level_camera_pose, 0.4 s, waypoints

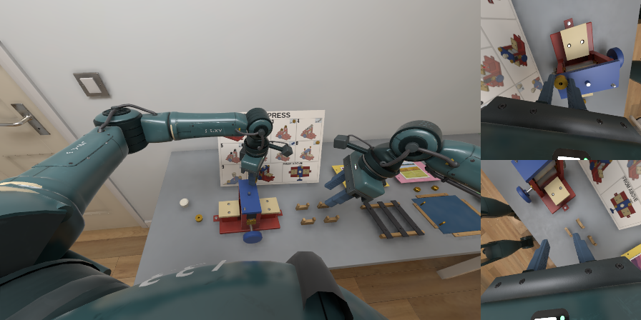R 238 384 270, -33 94 12, 32 -1 95, 46. L 44 444 372, 0 100 0, -39 0 -92, 25. Base. Camera 597, 0 70 72, 100 0 0
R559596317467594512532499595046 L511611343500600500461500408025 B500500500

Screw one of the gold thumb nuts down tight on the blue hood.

L511611343500600500403500476000
